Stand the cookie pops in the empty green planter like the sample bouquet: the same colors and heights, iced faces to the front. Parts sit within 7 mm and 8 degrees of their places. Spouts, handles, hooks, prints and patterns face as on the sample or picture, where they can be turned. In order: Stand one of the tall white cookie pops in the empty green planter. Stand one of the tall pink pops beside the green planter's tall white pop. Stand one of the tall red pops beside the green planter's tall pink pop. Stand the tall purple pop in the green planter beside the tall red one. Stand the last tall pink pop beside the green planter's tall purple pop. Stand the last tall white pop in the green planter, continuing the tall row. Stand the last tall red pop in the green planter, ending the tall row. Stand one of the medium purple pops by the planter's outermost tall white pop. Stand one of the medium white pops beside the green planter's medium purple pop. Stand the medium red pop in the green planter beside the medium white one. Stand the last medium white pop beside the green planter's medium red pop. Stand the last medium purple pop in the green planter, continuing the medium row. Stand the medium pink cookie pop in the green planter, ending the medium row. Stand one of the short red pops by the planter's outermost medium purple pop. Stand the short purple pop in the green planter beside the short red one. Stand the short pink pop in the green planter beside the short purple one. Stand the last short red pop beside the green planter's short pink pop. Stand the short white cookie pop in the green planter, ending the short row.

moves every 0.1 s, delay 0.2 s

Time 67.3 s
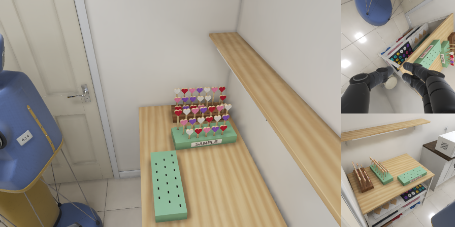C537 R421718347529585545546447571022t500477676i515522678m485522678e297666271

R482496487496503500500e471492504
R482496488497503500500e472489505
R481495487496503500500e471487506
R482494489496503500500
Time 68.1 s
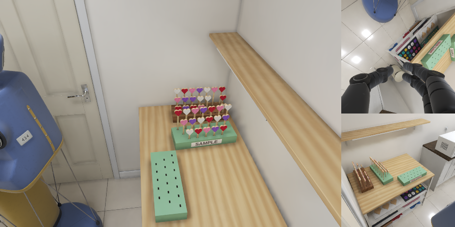C537 R406715335534588533553453571022t500477676i515522678m485522678e276660274

R491496496498502500500
R492496497
R493497498499501500500
R495498499
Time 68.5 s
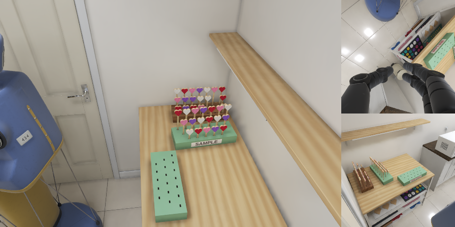C537 R402714332535589529555455571022t500477676i515522678m485522678e271657276

R497498500499500500500
hold
hold
hold
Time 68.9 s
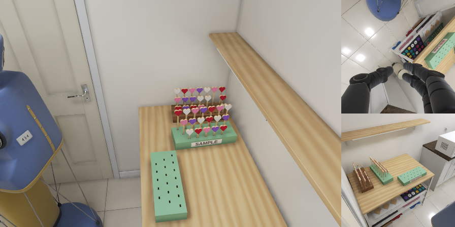C537 R400714331535589528555456571022t500477676i515522678m485522678e268656277

B500501504
B500504511
B499507519
B499510528
B498513535
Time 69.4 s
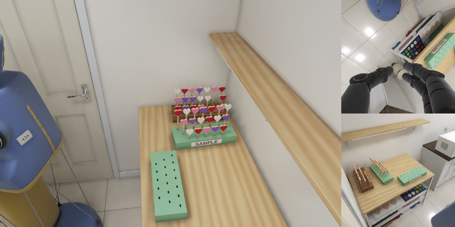C537 R402714333534589529554456572022t500477676i515522678m485522678e271656277

B498515542
B498517549
B497520555
B497522561
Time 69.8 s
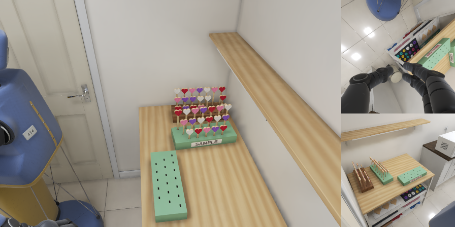C537 R414714347532589532548456576022t500477676i515522678m485522678e292656280

B496523567
B496525571
B496527574
B496528577
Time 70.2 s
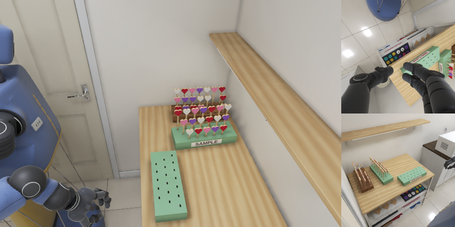C537 R437714383525589537531456584022t500477676i515522678m485522678e327656291

B495528580
B495528581
B495529582
B495529581
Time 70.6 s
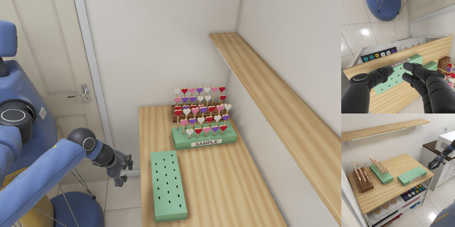C537 R453714429515589542511456589022t500477676i515522678m485522678e368656315

B496529581
B496528579
B495527576
B496525572
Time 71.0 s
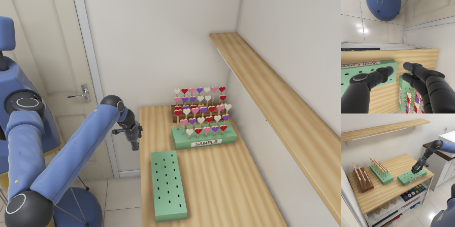C537 R459714481504589544488456589022t500477676i515522678m485522678e405656349

B496524569
B496523564
B497521558
B498518552
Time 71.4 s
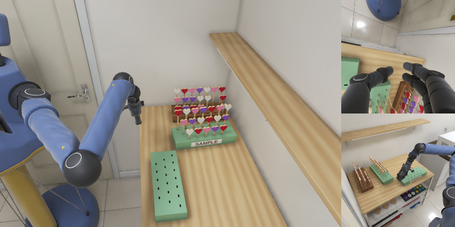C537 R452714527494589544468456584022t500477676i515522678m485522678e429656386

B498516545
B498514538
B498511530
B499508522
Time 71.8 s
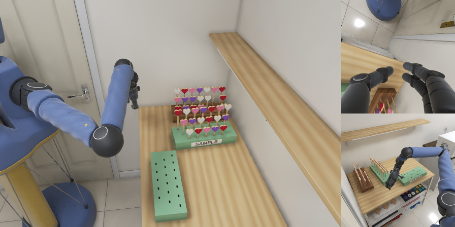C537 R441714560487590543455456578022t500477676i515522678m485522678e441656417

B500505515
B500502507
hold
hold
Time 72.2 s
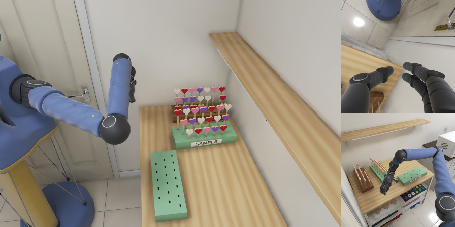C537 R434714573484590542450456574022t500477676i515522678m485522678e445656431

hold
hold
hold
hold
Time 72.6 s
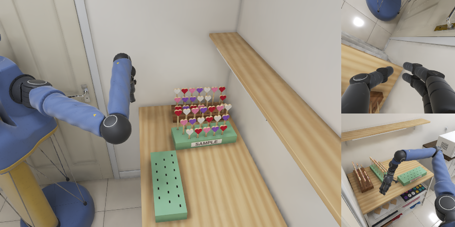C537 R434714574484589542449456574022t500477676i515522678m485522678e445656432

hold
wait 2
R499498499
R500498499500501500500
R501499499
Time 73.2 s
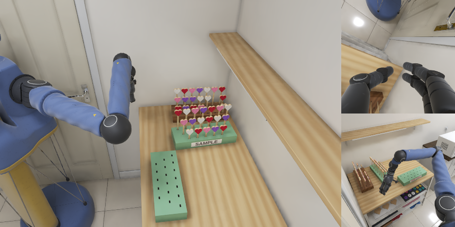C537 R434714574484589542449456574022t500477676i515522678m485522678e445656431

R502499498499501500500
R503499497499502500500
R504499498e495493493
R505498497500502500500e494493494
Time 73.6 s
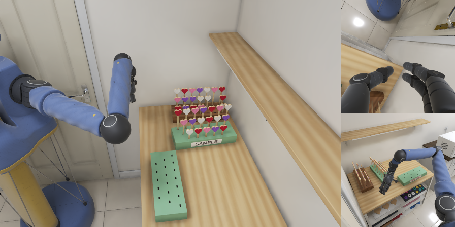C537 R435714573484589542450456575022t500477676i515522678m485522678e445656431

R505498497499503500500e495492493
R506499496499503500500
R507498496499503499500
R508498496499503499500e495492494
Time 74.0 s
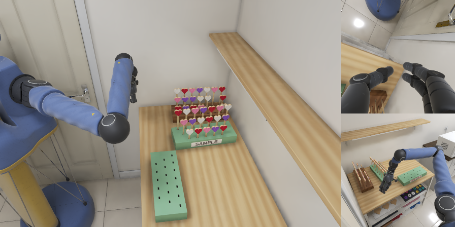C537 R438714572485590541453457577022t500477676i515522678m485522678e444654430

R508499495499503500500e494490495
R509498495499503500500e494490494
R510498494499504499500e493489494
R511498494499504499500e493488494
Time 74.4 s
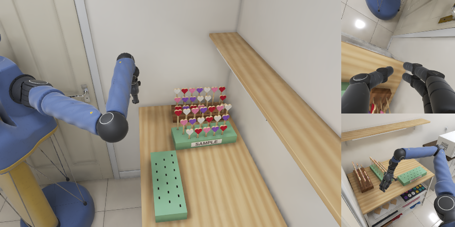C537 R442714570487591540457458580022t500477676i515522678m485522678e442651429

R512497494499504500500e493487495
R512497494498505500500e494486495
R512497493498505499500e494487496
R513497493498504499500e494486496
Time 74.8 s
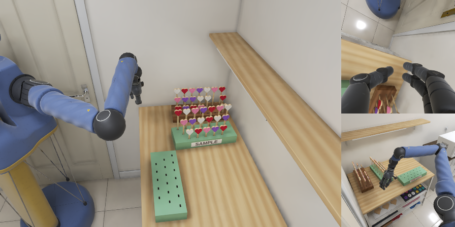C537 R448714568490591539461460583022t500477676i515522678m485522678e440647427

R514496493498504499500e494485497
R514496493498505499500e494485497
R514496493498505498500e494484497
R515495493498505498500e494483498
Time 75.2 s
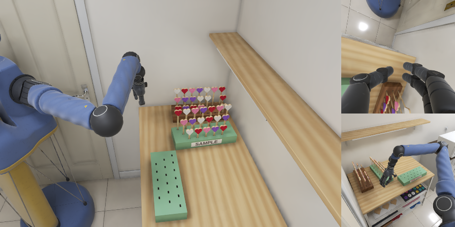C537 R454713565493593537467463587022t500477676i515522678m485522678e439641427

R515495493498505498500e494482500
R515494494498505498500e495483501
R515494494498505498500e495482502
R516493494498505498500e495481503
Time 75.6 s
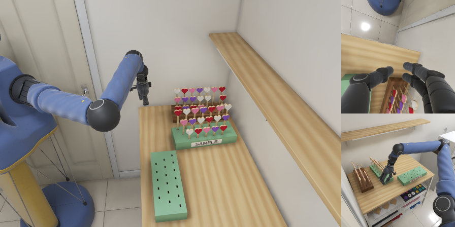C537 R462712561498594534473466590022t500477676i515522678m485522678e437635427

R517493494497505498500e496480504
R516492495497505498500e496480505
R516492496498504497500e496481506
R516491496498504497500e496480506
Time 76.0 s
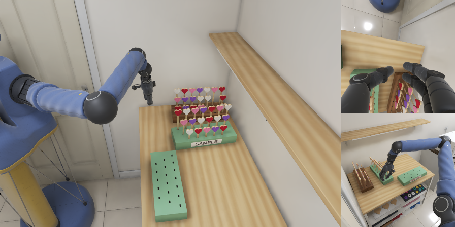C537 R470710559502595531479470593022t500477676i515522678m485522678e435626428

R515491497497504497500e497479508
R515491498497504497500e498481510
R516491499498504497500e498483510
R515491500498504497500e499483511
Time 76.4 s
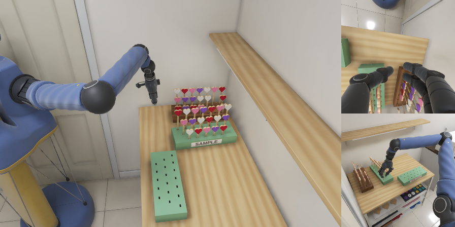C537 R478707557508596526484475595022t500477676i515522678m485522678e434617432

R515490501497504497500e501483514
R514490502497503497500e500483514
R514490504498503497500e500484514
R513490505498503497500e501484515
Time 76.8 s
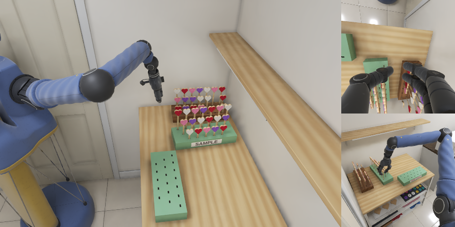C537 R485703557513597522489480597022t500477676i515522678m485522678e434609438

R512490506498502497500e502485516
R512491507498502496500e502487517
R512492508498502496500e503489518
R511492509498502497500e503488520
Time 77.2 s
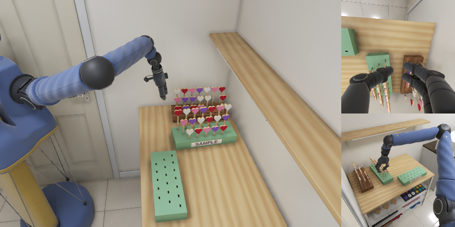C537 R492700559517597518492484598022t500477676i515522678m485522678e434600445

R510492510498501497500
R509492511498501497500
R509493512498501497500
R508494513498501497500e504490523
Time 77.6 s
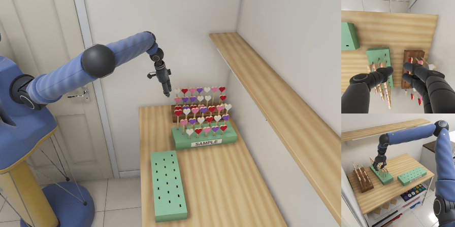C537 R498697563522597513494488599022t500477676i515522678m485522678e434594454

R508495514498501497500e504490523
R506495515498501497500e505493522
R506496516e505495521
R505497516499500498500e505496521
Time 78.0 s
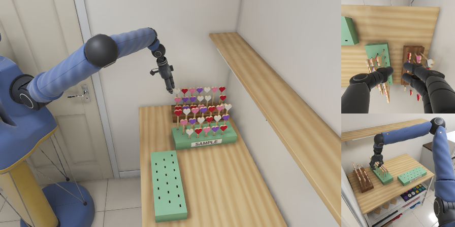C537 R503695569526596509495492600022t500477676i515522678m485522678e435588464

R504498516499500498500
R504498516499500498500
R503498516499500498500
R502499516499499498500
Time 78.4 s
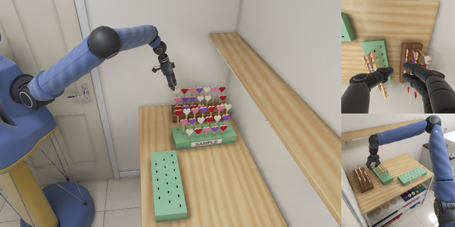C537 R506694577529596507496494600022t500477676i515522678m485522678e436585474

R502500516499499498500
R501500516499500498500
R500500515
R500501515499499499500e507504516
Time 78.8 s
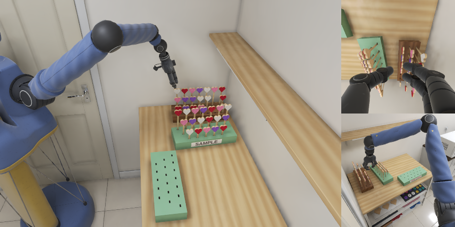C537 R508695584531595505495496600022t500477676i515522678m485522678e438582483

R500501514
R500502513
R499501513500500499500
R499502512499499498500
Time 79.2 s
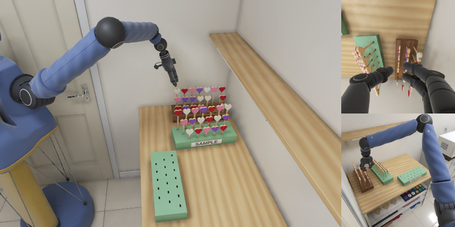C537 R508696591532595504494498600022t500477676i515522678m485522678e439582491

R499501511
R498501510
R498501509
R499501507e506507509
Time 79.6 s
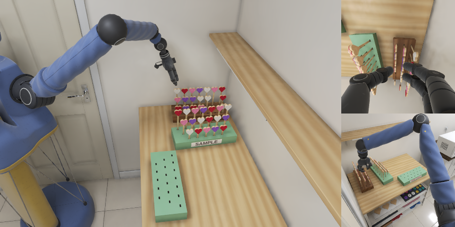C537 R509697597534594503493500600022t500477676i515522678m485522678e439581498

R499501506e506507508
R498500506500499499500e504505508
R497500505
R497500503
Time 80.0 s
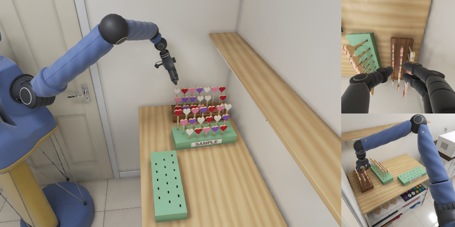C537 R509699600534594503493499600022t500477676i515522678m485522678e440582501

R498499501
hold
hold
R500503505
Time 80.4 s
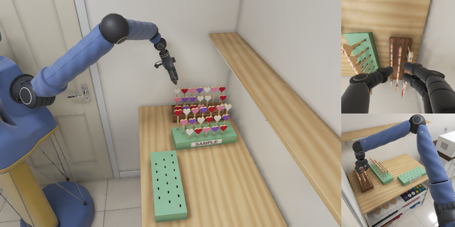C537 R509699602534594503492500600022t500477676i515522678m485522678e441582503

R501509510
R503516517499500500500
R505521523
R505522524500500500500
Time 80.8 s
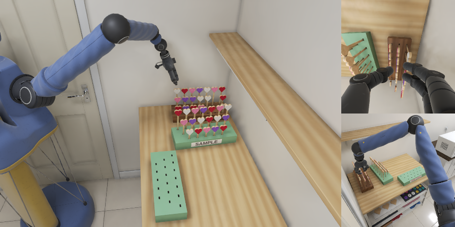C537 R510703605534594502493500600022t500477676i515522678m485522678e441583506

R504519519
R502515513
R500513508
R499509504
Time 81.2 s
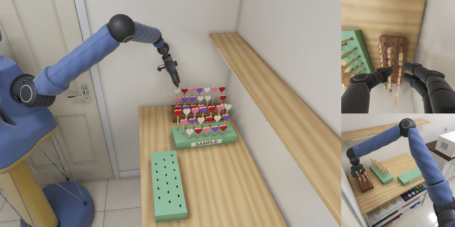C537 R513713615534594501493501600022t500477676i515522678m485522678e444587518

R499505502
R498502500
hold
hold
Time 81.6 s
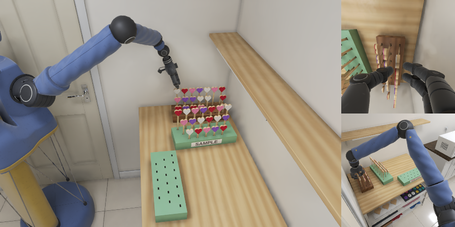C537 R513717617534594502493501600022t500477676i515522678m485522678e446589522

hold
R499505499
R499513499
R499518498
R498517499t500504500i500496500m500496500
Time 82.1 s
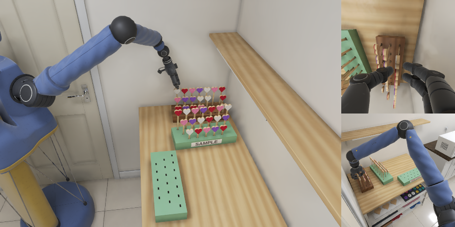C537 R513718617534594502493500600022t500477676i515522678m485522678e446590522

R498511499
R498505500t500505500i500496500m500496500
R498500502t500504500i500496500m500496500
R498498503t500504500i500496500m500496500
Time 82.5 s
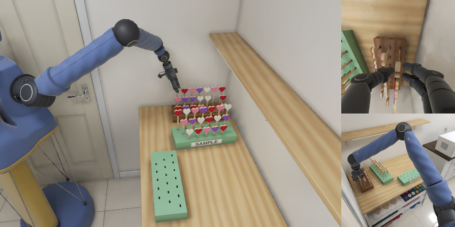C537 R513725616534594502493501600019t500479676i515520678m485520678e448594523

R498498502t500504500i500496500m500496500
Rt500499500i500495500m500495500
Rt500502499i500499499m500499499
Rt500506497i500497498m500497498
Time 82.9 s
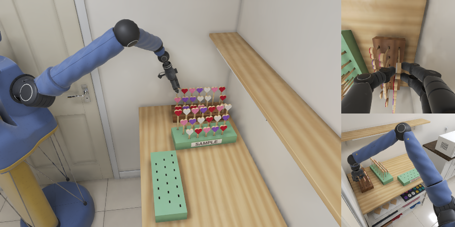C537 R513726617534594502493501600010t500483677i515516678m485516678e448594524

R499498500t500510496i500496498m500496498
R499494500i500495498m500495498
R498489500
R498483500i500494498m500494498
R498479500
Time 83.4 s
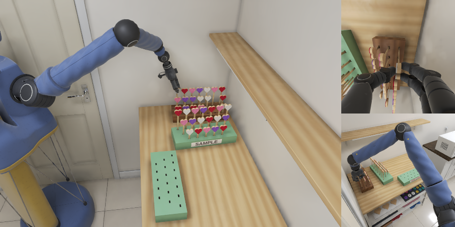C537 R513726617534594502493500600008t500485676i515515678m485515678e448594524

R499473499
R498469498
R491472496
R482479491
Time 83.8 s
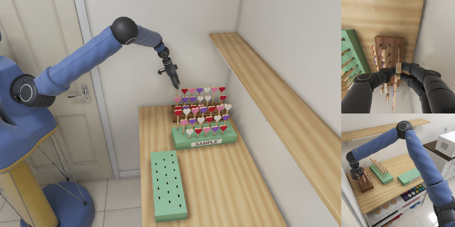C537 R513717617534594502493500600008t500485676i515515678m485515678e446590522

R473483480
R468484470
R471487460500503500500
R478491453500505501500
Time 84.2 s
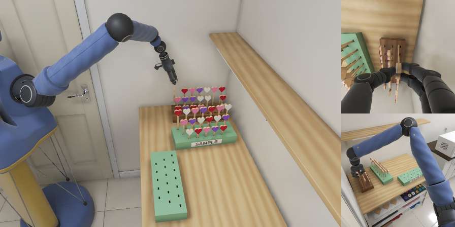C537 R506708613534594502492500600008t500485676i515515678m485515678e443585514

R488494450499506501500
R495496448499506500500e498506458
R499498448499507500500e497507458
R501498447499508500500
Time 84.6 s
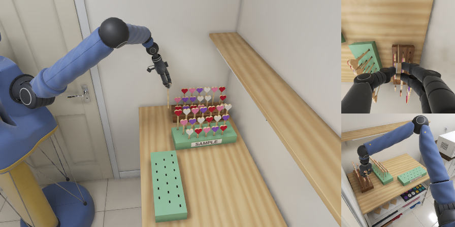C537 R497704596534594502497499600008t500485676i515515678m485515678e441584494

R502498447499509500500
R503499447499510500500e490501466
R503499447499511500500e483491473
R503497447499512500500e484494473
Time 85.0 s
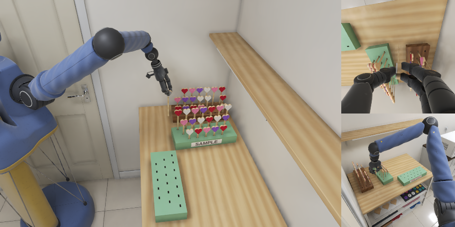C537 R498704571534594498509499600008t500485676i515515678m485515678e439588473

R503498447499512500500e488503470
R504499447499513500500e490505471
R504499448499515500500e484493482
R504499449499516500500e479482490
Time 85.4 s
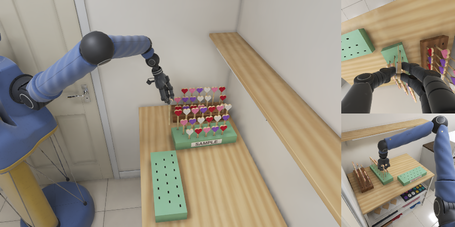C537 R500704547533594492526499597008t500485676i515515678m485515678e431586459

R503497449499516499500e482488487
R503497449500516499500e487498482
R504499447500517500500
R505499447499518500500
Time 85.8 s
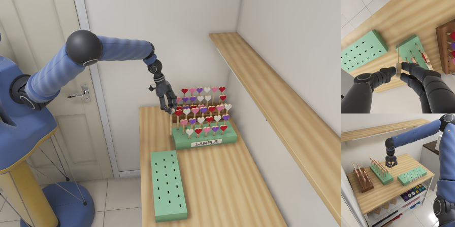C537 R502704527531594485544499590008t500485676i515515678m485515678e422581451

R505498448499518499500
R504498449499517499500
R503498449500517500500
R503499449500517500500
